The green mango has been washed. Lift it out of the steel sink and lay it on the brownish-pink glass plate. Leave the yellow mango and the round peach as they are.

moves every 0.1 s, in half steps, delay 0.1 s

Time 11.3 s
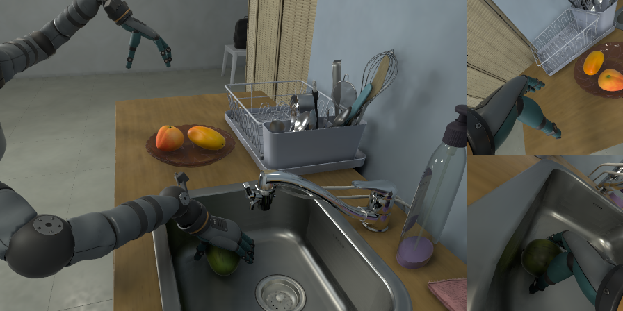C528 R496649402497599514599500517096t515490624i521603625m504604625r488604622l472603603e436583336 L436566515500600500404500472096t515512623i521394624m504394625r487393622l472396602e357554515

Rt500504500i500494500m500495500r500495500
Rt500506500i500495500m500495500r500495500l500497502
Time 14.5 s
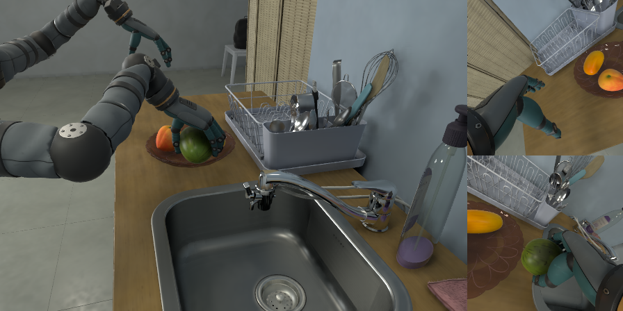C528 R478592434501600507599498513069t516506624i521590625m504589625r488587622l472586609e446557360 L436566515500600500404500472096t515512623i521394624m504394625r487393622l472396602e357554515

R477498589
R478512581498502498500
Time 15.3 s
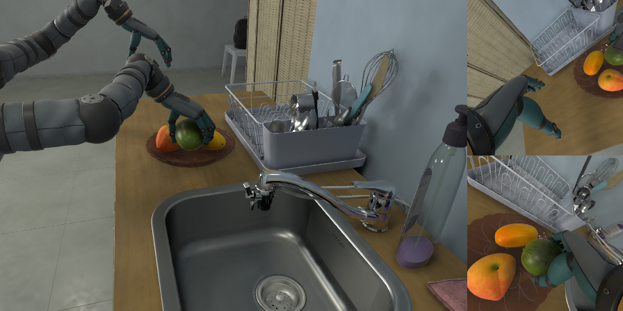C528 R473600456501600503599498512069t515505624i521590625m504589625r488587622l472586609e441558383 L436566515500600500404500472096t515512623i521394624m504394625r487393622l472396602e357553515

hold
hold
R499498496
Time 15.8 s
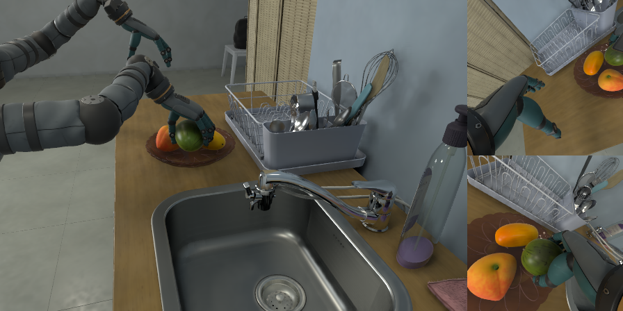C528 R473601456502600503599498512069t515505624i521589625m504589625r488587622l472586609e441558383 L436566515500600500404500472096t515512623i521394624m504394625r487393622l472396602e357553515

R502526490498498500500
R501528492498498500500
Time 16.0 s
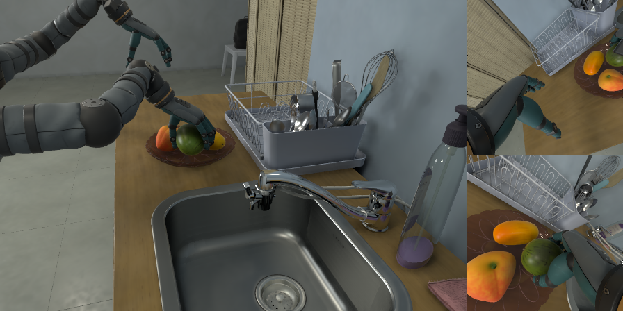C528 R473605455502600502599498513069t515505624i521589625m504589625r488587622l472586609e442560382 L436566515500600500404500472096t515512623i521394624m504394625r487393622l472396602e357554515

R501526492
R499520494
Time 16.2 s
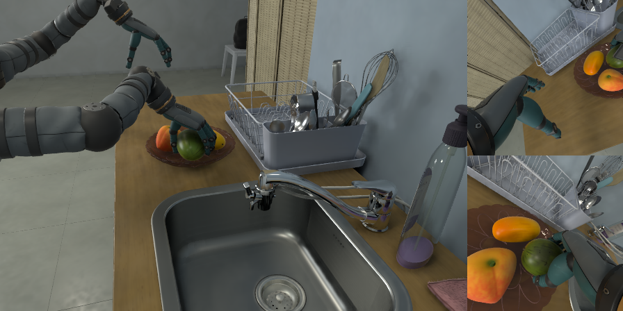C528 R474608454502600501599498513069t515505624i521589625m504589625r488587622l472586609e442561382 L436566515500600500404500472096t515512623i521394624m504394625r487393622l472396602e357554515

R499516496
R499512496
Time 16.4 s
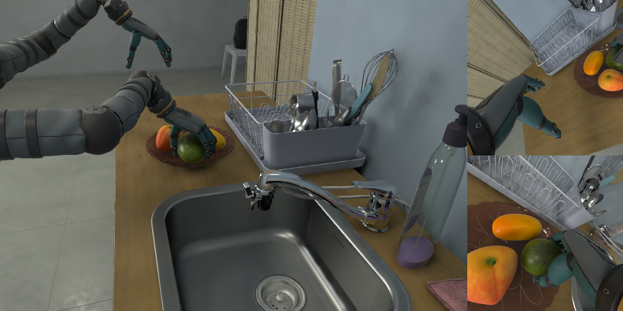C528 R474610455502600502599497513069t515505624i522590625m504588625r488586622l472586609e442562382 L436566515500600500404500472096t515512623i521394624m504394625r487393622l472396602e357553515

R499506496
R499502496500500500500t502530497r500496500
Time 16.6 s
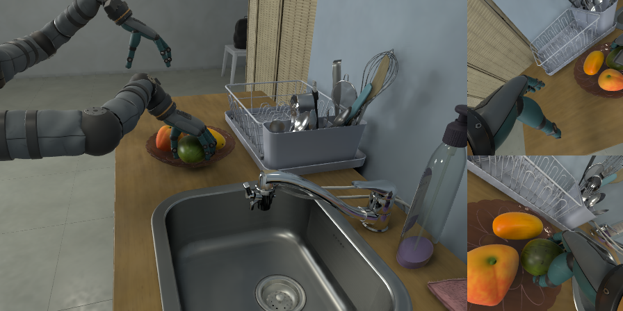C528 R474610455503600501599497513068t514506624i522590625m504588625r488585622l472586609e442563382 L436566515500600500404500472096t515512623i521394624m504394625r487393622l472396602e357553515

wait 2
R499504496t501523498i499487500m500494499r500497500
Rt500508500i500496500m500498500r500499500
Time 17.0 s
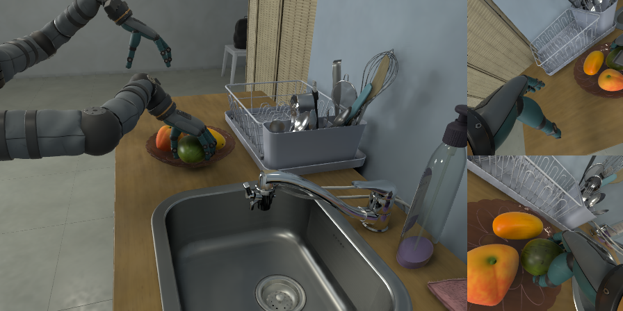C528 R474611455503600501599497513069t515505624i522590625m504588625r487585622l472586609e442563382 L436566515500600500404500472096t515512623i521394624m504394625r487393622l472396602e357554515

Rt500499500i500501500m500501500r500501500
Rt500499500i500501500m500501500r500502500l500502500
Rt500499500i500502500m500502500r500503500l500501500
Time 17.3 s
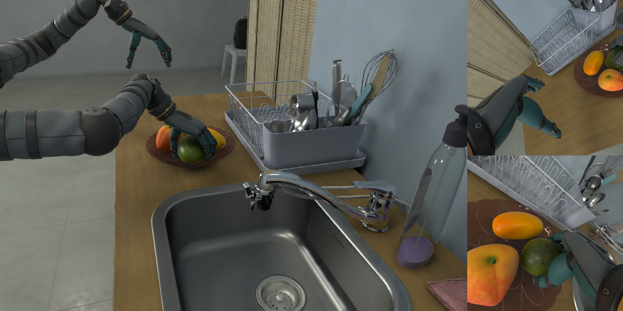C528 R474611454503600501599497513073t515503624i522592625m504589625r487586622l472587609e442563382 L436566515500600500404500472096t515512623i521394624m504394625r487393622l472396602e357554515

Rt500499500i500502500m500503500r500503500l500502500
Rt500495500i500505500m500506500r500507500l500507498
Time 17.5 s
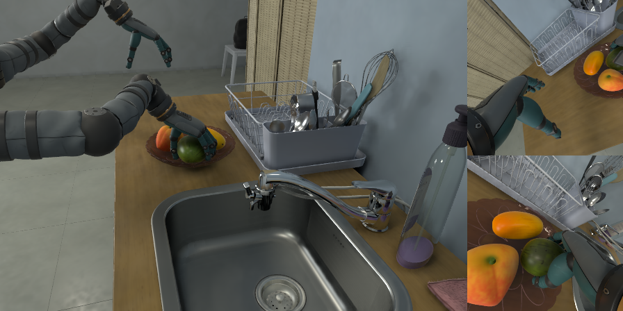C528 R474611454503600501599497513075t515502624i522593625m504590625r487587622l473588609e442563382 L436566515500600500404500472096t515512623i521394624m504394625r487393622l472396602e357554515

Rt500488500i499511500m500511500r500514500l499513495
Rt500487499i499513498m500512500r500519499l499517492
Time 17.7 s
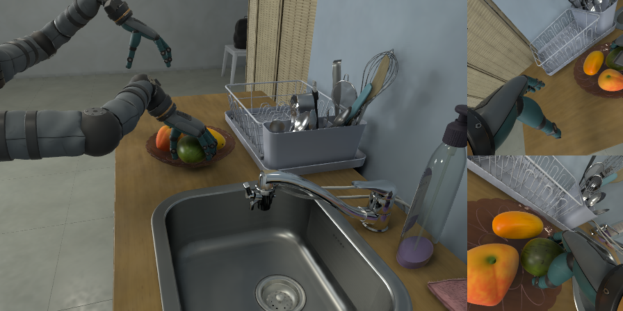C528 R474611454503600501599497513085t515497624i522599625m504596625r488591622l473594607e442563382 L436566515500600500404500472096t515512623i521394624m504394625r487393622l472396602e357554515

Rt500492499i499506499r500519498l499510495
Rr499515497l500504498
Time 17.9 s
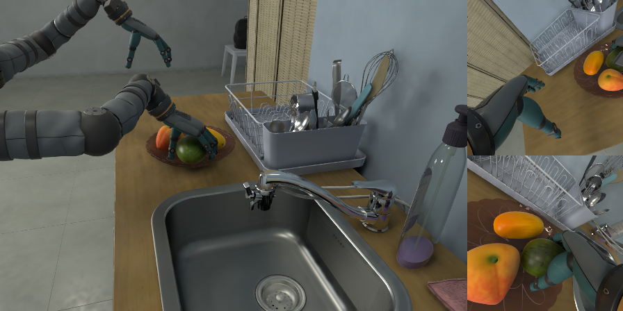C528 R473611455503600501599497513096t515490623i521604625m504603625r489601622l472604602e442563382 L436566515500600500404500472096t515512623i521394624m504394625r487393622l472396602e357554515

Rr498512497
Rr497511498l500499501
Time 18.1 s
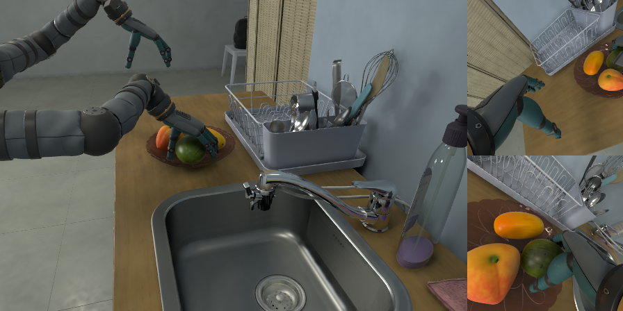C528 R473611455503600501599497513096t515489623i521602625m504604625r490604621l472604602e442563382 L436566515500600500404500472096t515512623i521394624m504394625r487393622l472396602e357554515

hold
R501500494r496508498
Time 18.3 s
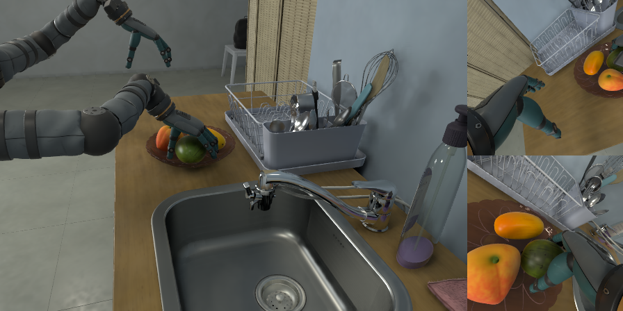C528 R473611455503600501599497513096t515489623i521602625m504604625r490607622l472603603e442563382 L436566515500600500404500472096t515512623i521394624m504394625r487393622l472396602e357554515

R501490494r495507498
R501474494i500504499
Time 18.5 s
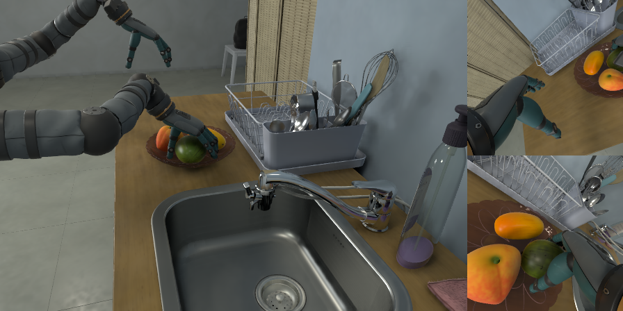C528 R473610455503600501599497513096t515489623i521601626m504604625r489610621l472603603e442562382 L436566515500600500404500472096t515512623i521394624m504394625r487393622l472396602e357554515

R499454492r496504498
R493438493i500503499r499496500
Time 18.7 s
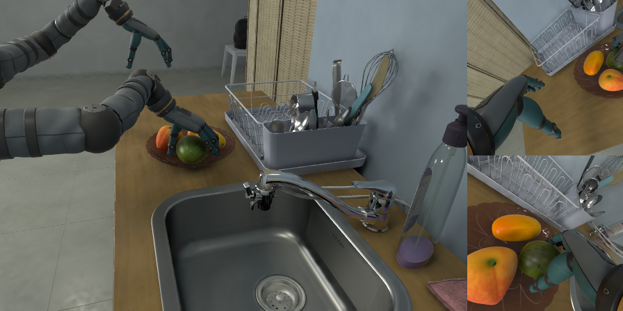C528 R474605454503600501599497513096t515489623i521603625m504604625r485614620l472603603e442560382 L436566515500600500404500472096t515512623i521394624m504394625r487393622l472396602e357554515

R489424492r502492502
R484416487 L496498497
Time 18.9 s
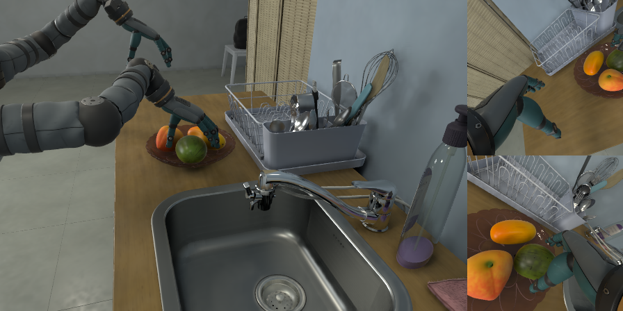C528 R473597453503600501599497513096t515489623i521603625m504604625r485609620l472603603e442555381 L436566515500600500404500472096t515512623i521394624m504394625r487393622l472396602e357554515

R479414478r502496501
R474416471r501498500
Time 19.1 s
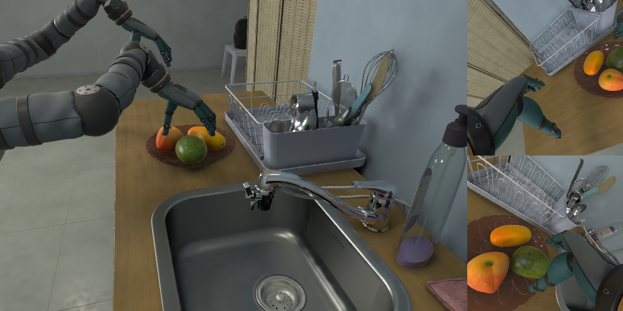C528 R471588451503600501599497513096t515489623i521603625m504604625r487606621l472603603e443550379 L436566515500600500404500472096t515512623i521394624m504394625r487393622l472396602e357553515

R469424468
R467434468e497450481
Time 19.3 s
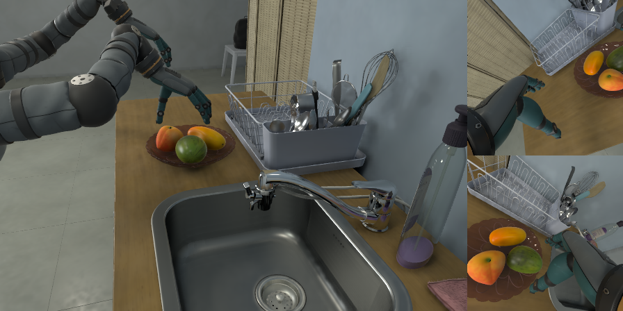C528 R468579448503600502599497513096t515489623i521603625m504604625r487605621l472603603e443546377 L436566515500600500404500472096t515512623i521394624m504394625r487393622l472396602e357553515

R473450471e495448481
R480466476e493454483
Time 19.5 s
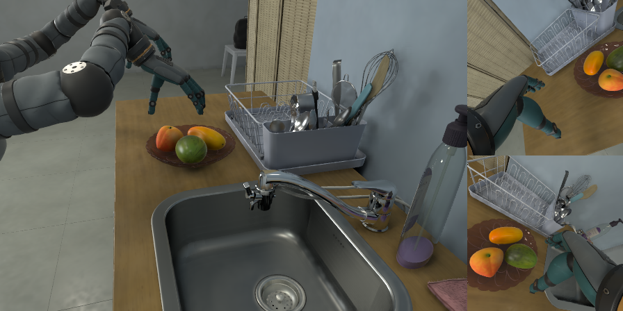C528 R465573445503600502599497513096t515489623i521603625m504604625r488605621l472603603e442540374 L436566515500600500404500472096t515512623i521394624m504394625r487393622l472396602e357553515

R488482486
hold
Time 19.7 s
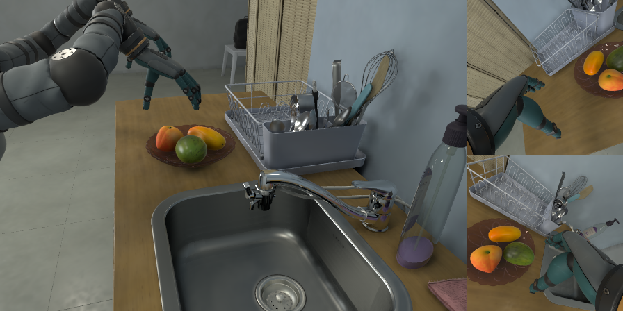C528 R463571444503600501599497513096t515489623i521603625m504604625r488605621l472603603e442536373 L436566515500600500404500472096t515512623i521394624m504394625r487393622l472396602e357554515

hold
hold
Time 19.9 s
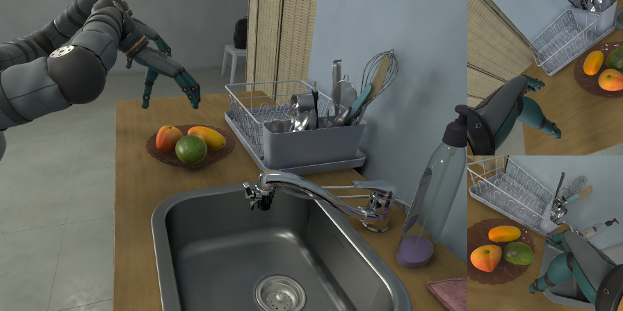C528 R463571444503600501599497513096t515489623i521603625m504604625r488605621l472603603e442536373 L436566515500600500404500472096t515512623i521394624m504394625r487393622l472396602e357554515

R496500497
hold
hold
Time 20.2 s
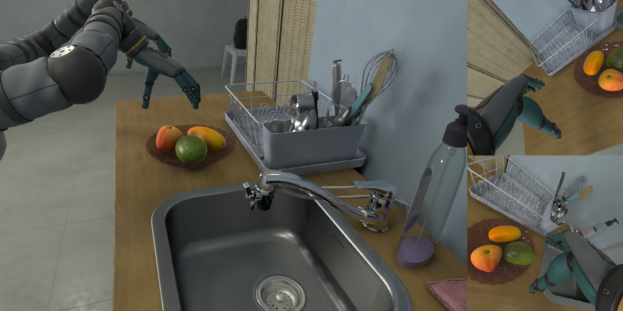C528 R463571444503600501599497513096t515489623i521603625m504604625r488605621l472603603e442536373 L436566515500600500404500472096t515512623i521394624m504394625r487393622l472396602e357554515

hold
hold
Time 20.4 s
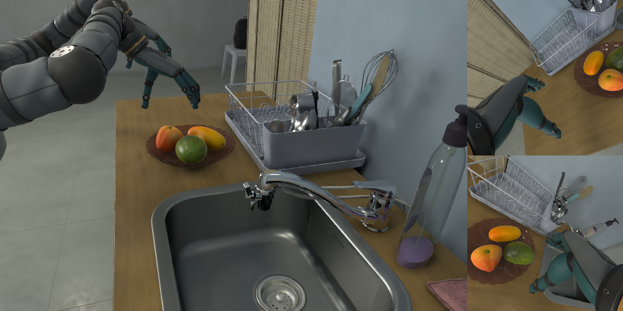C528 R463571444502600501599497513096t515489623i521603625m504604625r488605621l472603603e442536373 L436566515500600500404500472096t515512623i521394624m504394625r487393622l472396602e357554515

hold
hold
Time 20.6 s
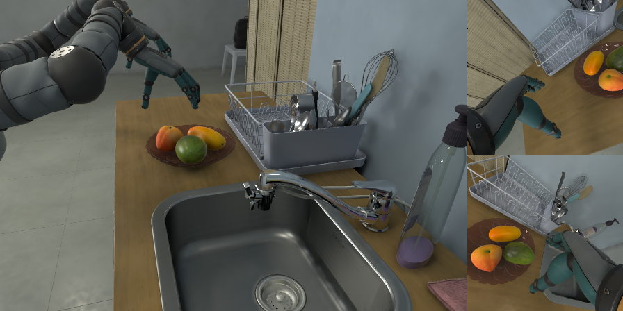C528 R463571444502600501599497513096t515489623i521603625m504604625r488605621l472603603e442536373 L436566515500600500404500472096t515512623i521394624m504394625r487393622l472396602e357554515

hold
hold
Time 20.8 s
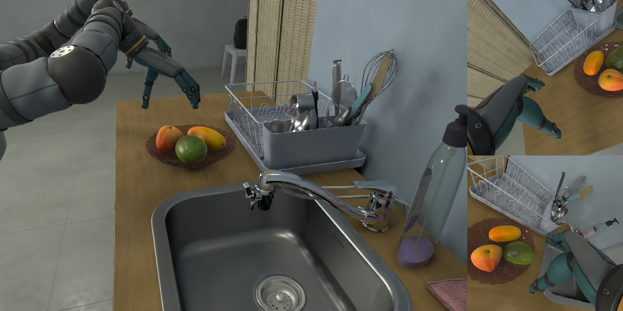C528 R463571444502600501599497513096t515489623i521603625m504604625r488605621l472603603e442536373 L436566515500600500404500472096t515512623i521394624m504394625r487393622l472396602e357554515

hold
hold
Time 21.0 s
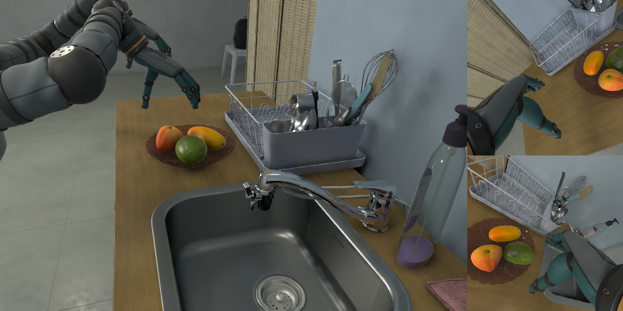C528 R463571444502600501599497513096t515489623i521603625m504604625r488605621l472603603e442536373 L436566515500600500404500472096t515512623i521394624m504394625r487393622l472396602e357554515

done
